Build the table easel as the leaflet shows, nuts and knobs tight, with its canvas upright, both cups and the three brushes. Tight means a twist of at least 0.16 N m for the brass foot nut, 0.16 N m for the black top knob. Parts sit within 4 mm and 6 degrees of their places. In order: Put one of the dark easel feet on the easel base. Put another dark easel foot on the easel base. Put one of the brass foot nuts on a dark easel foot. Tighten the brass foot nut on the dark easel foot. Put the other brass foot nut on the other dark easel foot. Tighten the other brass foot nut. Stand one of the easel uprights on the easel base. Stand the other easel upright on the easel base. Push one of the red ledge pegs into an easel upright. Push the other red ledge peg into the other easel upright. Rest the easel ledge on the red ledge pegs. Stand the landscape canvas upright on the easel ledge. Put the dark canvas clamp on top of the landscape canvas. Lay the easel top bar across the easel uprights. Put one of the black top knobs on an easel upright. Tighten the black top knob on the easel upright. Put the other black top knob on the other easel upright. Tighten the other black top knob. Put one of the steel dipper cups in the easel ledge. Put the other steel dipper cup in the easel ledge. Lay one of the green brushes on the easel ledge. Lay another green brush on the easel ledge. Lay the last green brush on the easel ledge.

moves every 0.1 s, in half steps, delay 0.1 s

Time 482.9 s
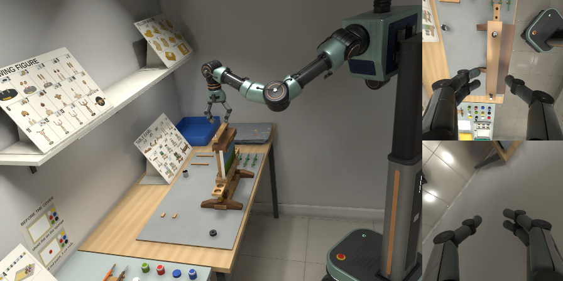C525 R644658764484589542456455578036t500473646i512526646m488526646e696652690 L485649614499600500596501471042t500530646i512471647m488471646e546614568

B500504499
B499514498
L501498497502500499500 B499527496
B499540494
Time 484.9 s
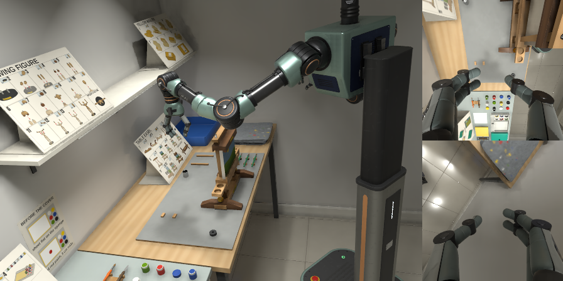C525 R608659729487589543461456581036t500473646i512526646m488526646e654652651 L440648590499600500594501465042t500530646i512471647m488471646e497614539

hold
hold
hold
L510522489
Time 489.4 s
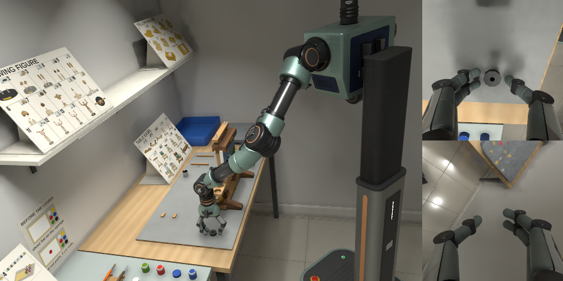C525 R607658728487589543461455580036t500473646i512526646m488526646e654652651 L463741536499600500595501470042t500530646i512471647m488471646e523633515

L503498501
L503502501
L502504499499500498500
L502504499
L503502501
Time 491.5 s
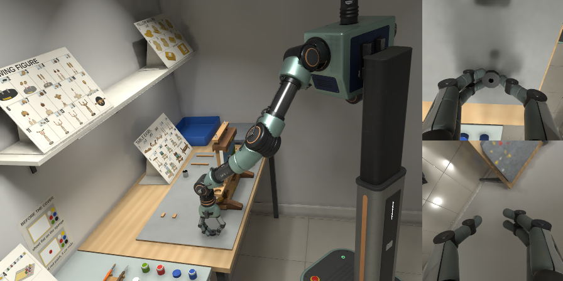C525 R607658728487589543461455581036t500473646i512526646m488526646e654652651 L463742536500600500595501470021t500519644i512480646m488480646e523634516

hold
hold
L502470499
L501442502
L497420514500506500500t500486494i500511496m500512496
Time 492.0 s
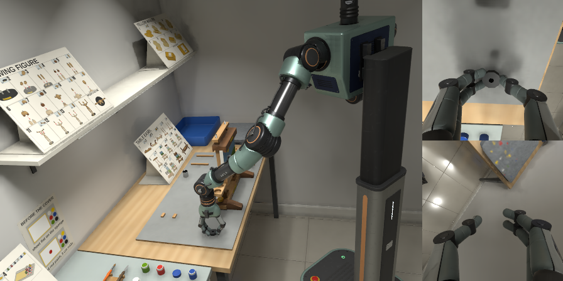C525 R607658728487589543461455581036t500473646i512526646m488526646e654652651 L463738536499600500595501470021t500519645i512481646m488481646e522629511

L496410532500514500500t500486495m500511496
L494410553502520499500t500487495
L492412567502524499500
L490412574502528499500i500510496m500510496
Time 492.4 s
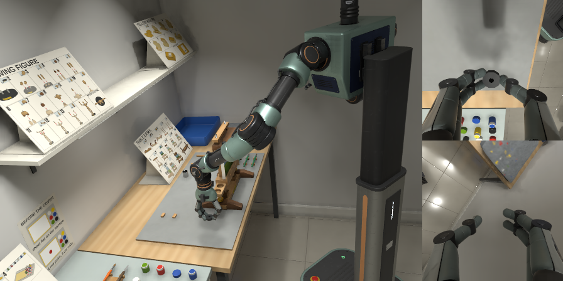C525 R607658728487589543461455580036t500473646i512526646m488526646e654652651 L462723542499600501593501462021t500519645i512481646m488481646e517618506

L491414571502528499500
L490412572503528501500
L491414571503526501500
L491414571503526501500
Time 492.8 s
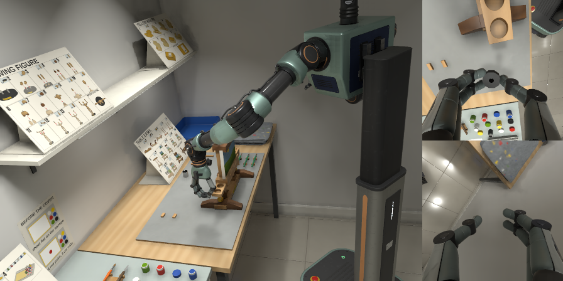C525 R607658729487589543461455581036t500473646i512526646m488526646e654652651 L459705558499600502583502444021t500519645i512481646m488481646e508606507

L491414571503526501500t500485494i500512496m500512496
L491412571503528501500
L495414570500528500500
L501412569500532500500
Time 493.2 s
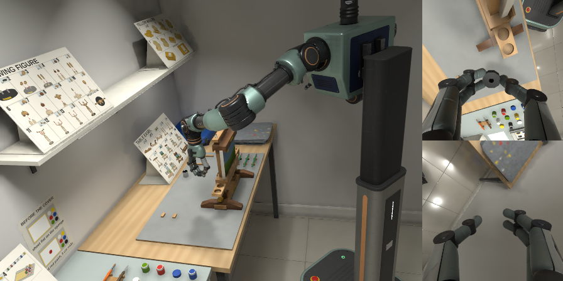C525 R607658728487589543461455580036t500473646i512526646m488526646e654652651 L457687573499600503571503429021t500519645i512481646m488481646e504603511

L512412564501532502500
L529410557500534500500
L544414546498536501500
L558418538496538500500
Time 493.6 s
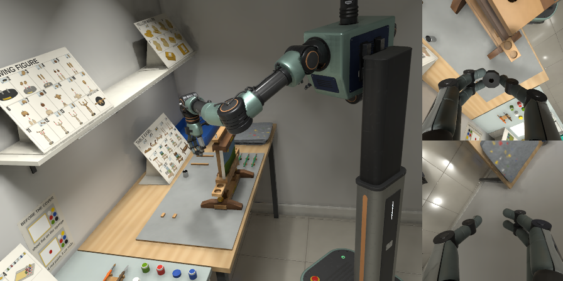C525 R607658728487589543461455581036t500473646i512526646m488526646e654652651 L459669587499600504552503415021t500519645i512481646m488481646e502608517

L565424529496538500500
L560442522497532499500
L548462514497524499500
L530482509497514499500
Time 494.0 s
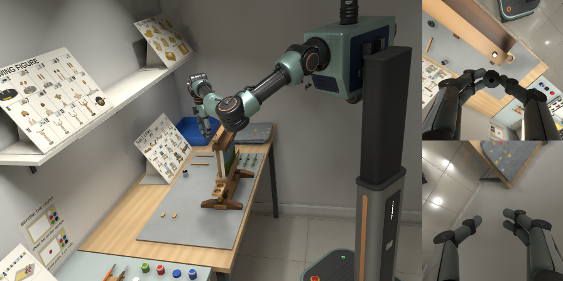C525 R607658728487589543461455581036t500473646i512526646m488526646e654652651 L472652595500600501525501403021t500519645i512481646m488481646e500609521

hold
L504498498
hold
hold
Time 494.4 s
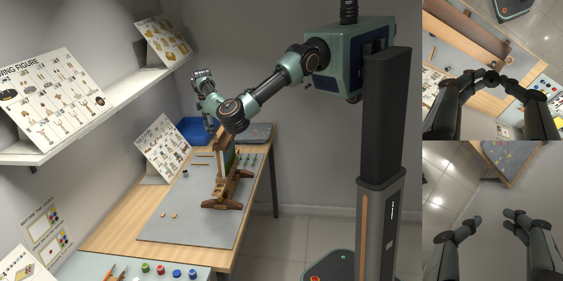C525 R607658728487589543461455581036t500473646i512526646m488526646e654652651 L474651595500600500521500402021t500519645i512481646m488481646e500610522

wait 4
L504498498
hold
hold
L526502500
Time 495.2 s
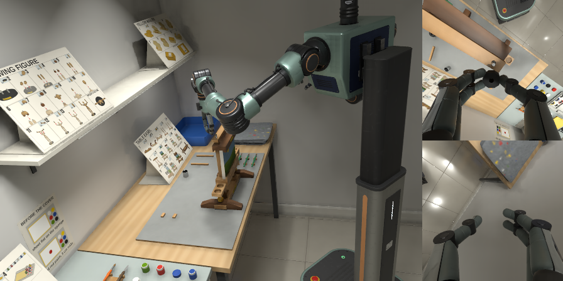C525 R607658728487589543461455581036t500473646i512526646m488526646e654652651 L474651595500600500522500402021t500519645i512481646m488481646e500610522

L544504501502500499500
L535502500
hold
hold
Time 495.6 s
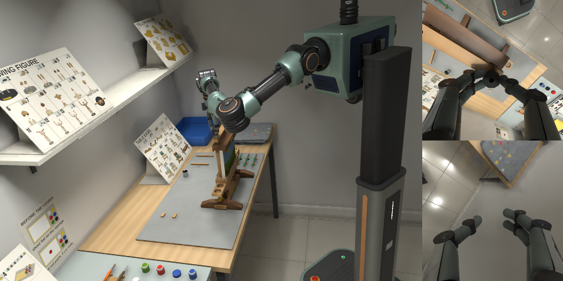C525 R607658728487589543461455580036t500473646i512526646m488526646e654652651 L480652596500600500522500402021t500519645i512481646m488481646e501608520

hold
hold
hold
hold
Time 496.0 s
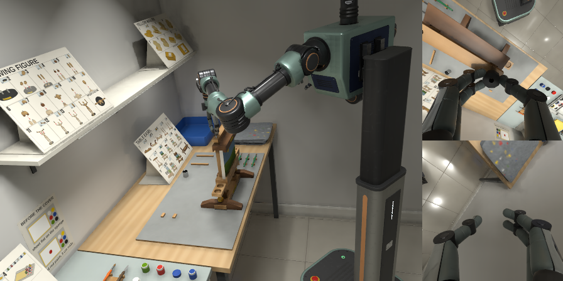C525 R607658728487589543461455581036t500473646i512526646m488526646e654652651 L480652596500600501522500402021t500519645i512481646m488481646e501609520

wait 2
L503500497
L503504497
L502508499
L502510499
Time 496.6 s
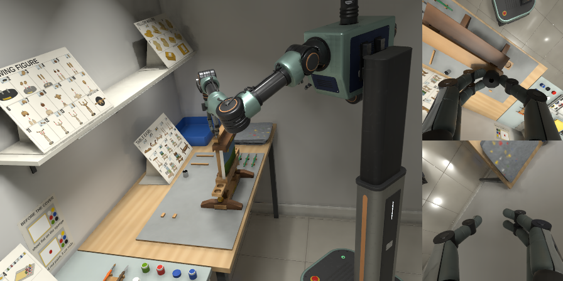C525 R607658728487589543461455581036t500473646i512526646m488526646e654652651 L480653596500600501522500402021t500519645i512481646m488481646e501608520

L504510498
L504510498
L504508498
L503508497
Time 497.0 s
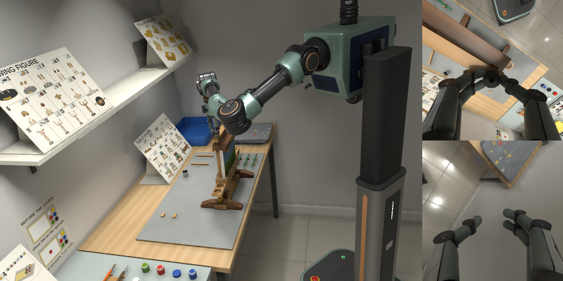C525 R607658728487589543461455581036t500473646i512526646m488526646e654652651 L480655596500600501521501402021t500519645i512481646m488481646e502611520

L503508497
L504498498
hold
hold
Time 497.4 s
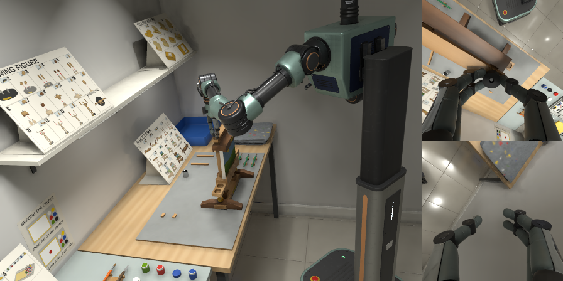C525 R608658728487589543461455580036t500473646i512526646m488526646e654652651 L480656596500600501522501402021t500519645i512481646m488481646e502612520

hold
hold
hold
L503498497500508500500
L503498497499546503500
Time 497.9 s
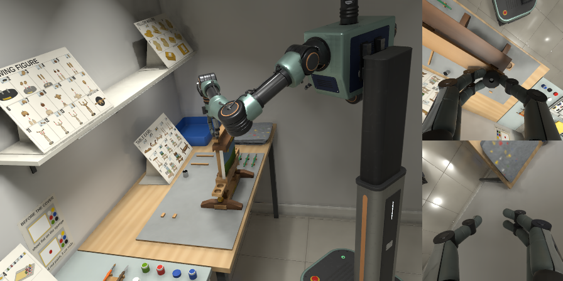C525 R607658728487589543461455581036t500473646i512526646m488526646e654652651 L479656596500600501522501402021t500519645i512481646m488481646e502612520

L501498497499588503500
L501498497498612501500
L501498497498614501500
L501498497498616501500
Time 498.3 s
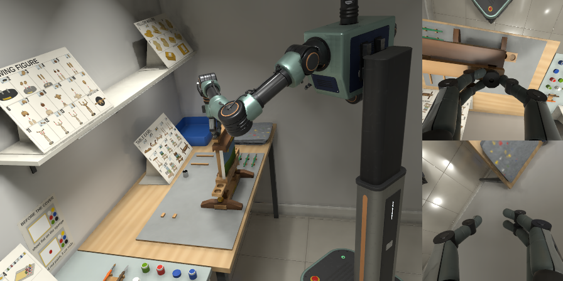C525 R607658728487589543461455581036t500473646i512526646m488526646e654652651 L479656596500600500470500405021t500519645i512481646m488481646e502612521

L502498499500614500500
L502498499500612500500
L502498499500614500500
L502498499498614501500
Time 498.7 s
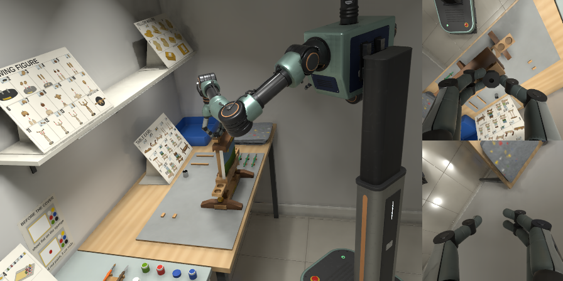C525 R607658728487589543461455581036t500473646i512526646m488526646e654652651 L479657596500600500409500459021t500519645i512481646m488481646e502612521

L503498501498616501500
L503498501500616500500
L504498500500614500500
L504498498500614500500
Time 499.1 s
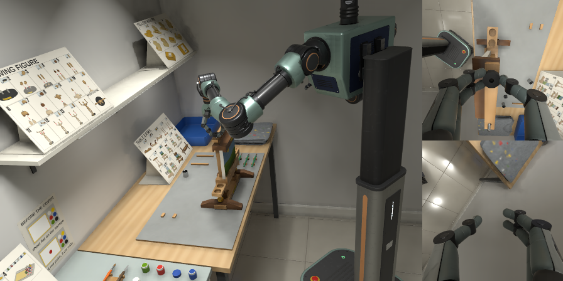C525 R607658728487589543461455581036t500473646i512526646m488526646e654652651 L479657597500600500408500540021t500519645i512481646m488481646e503614522

L504498500500608500500t500489496i500509497m500509497
L504498498500568500500t500496499i500503499m500503499
L504498498t500501500i500499500m500499500
Lt500502500i500498500m500498500
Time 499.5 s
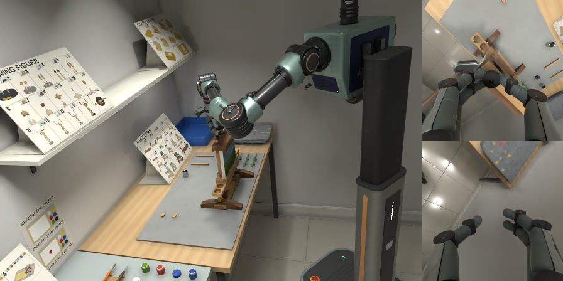C525 R607658728487589543461455580036t500473646i512526646m488526646e654652651 L479657597500600500456500590022t500520645i512481646m488481646e503615522

L504498498500500500500t500503500i500497500m500497500
Lt500502500i500498500
hold
hold
Lt500501500
Lt500502500i500499500
Lm500499500
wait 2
L501498497501454502500
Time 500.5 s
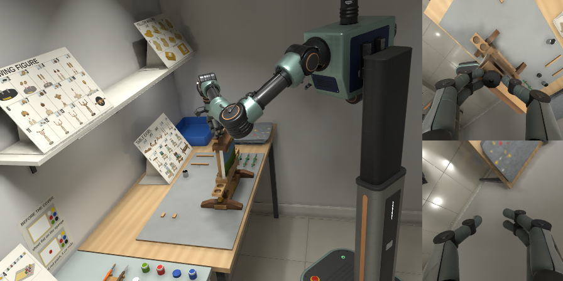C525 R607658728487589543461455581036t500473646i512526646m488526646e654652651 L479657597500600500457500590031t500525645i512477646m488477646e503615523

L501498497501408502500
L503498497500388500500
L504498498500388500500
L504498498500384500500
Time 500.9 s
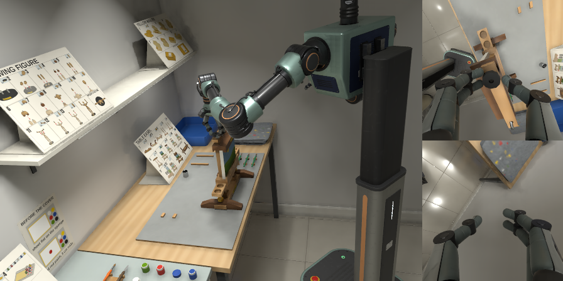C525 R607658728487589543461455580036t500473646i512526646m488526646e654652651 L479657596500600500412500548031t500525645i512476646m488476646e503615522

L503498497501386502500
L503496497501386502500
L503496497502388499500
L503498497502388499500
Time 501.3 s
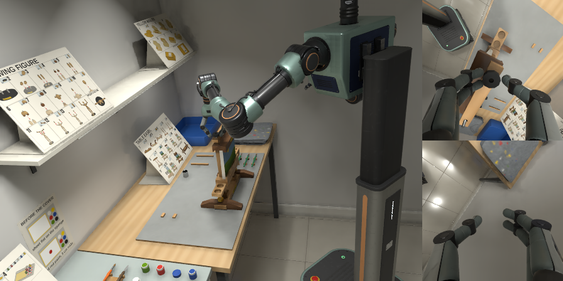C525 R607658728487589543461455581036t500473646i512526646m488526646e654652651 L479657596499600500403499477031t500525645i512476646m488476646e503614522

L503498497500386500500
L504498498500386500500
L506496498500384500500
L506498498501388502500
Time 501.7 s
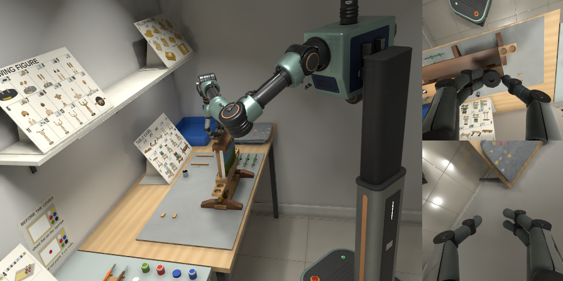C525 R607658728487589543461455580036t500473646i512526646m488526646e654652651 L479657596500600500451500413031t500525645i512476646m488476646e502614522

L506498498501388502500
L506498498500386500500
L504496498500384500500
L504496498500386500500
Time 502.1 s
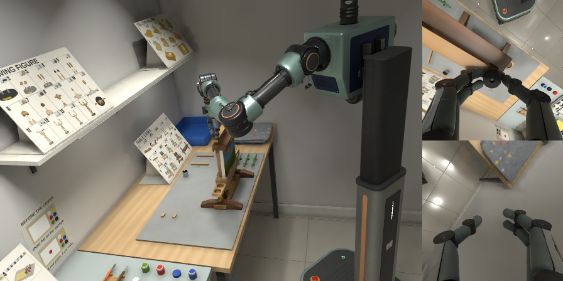C525 R607658728487589543461455581036t500473646i512526646m488526646e654652651 L479657596499600500532500405031t500525645i512476646m488476646e503613521

L504498500503386501500
L504498500501388502500
L504498498500386500500
L504498498500386500500
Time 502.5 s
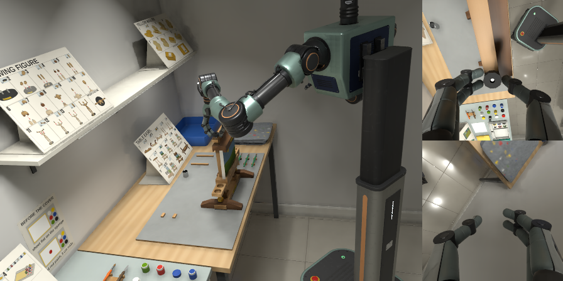C525 R607658728487589543461455581036t500473646i512526646m488526646e654652651 L479657596499600500591501459031t500525645i512476646m488476646e503614522

L502498499501384502500
L503498501501386502500
L503498501503388501500
L502498499502386499500
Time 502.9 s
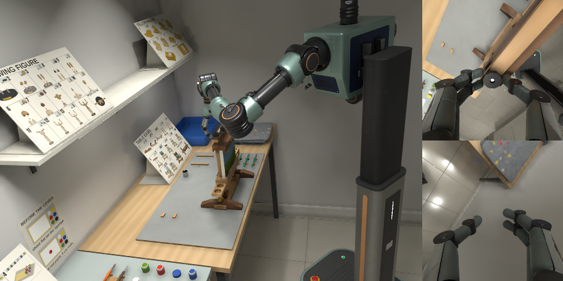C525 R607658728487589543461455581036t500473646i512526646m488526646e654652651 L479657597499600500592501539031t500525645i512476646m488476646e503615522

L503496497500388500500
L504496498500386500500
L502498499501394502500t500496500i500503500m500503500
L502498499500430500500i500504500
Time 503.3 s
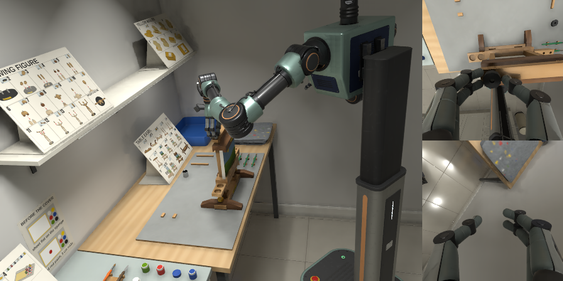C525 R607658728487589543461455580036t500473646i512526646m488526646e654652651 L479657597500600500524500597031t500525645i512476646m488476646e503615522

L504498498500472500500t500496500m500504500
Lt500499500i500499500m500499500
Lt500494498i500503499m500503499
Lt500487495i500508497m500508497
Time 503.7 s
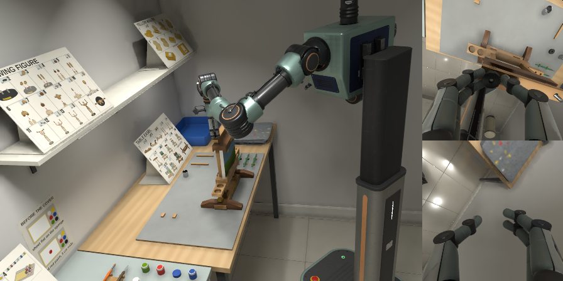C525 R607658728487589543461455581036t500473646i512526646m488526646e654652651 L479657597500600500502500600026t500522645i512478646m488478646e503615522

Lt500484494i500512497m500511497
Lt500486495i500511497
Li500512497m500511497
Lm500510497
Lt500490496i500509497m500508498
L502496499500508500500t500493498i500506498m500505499
L504496498500546500500
L504498498500588500500
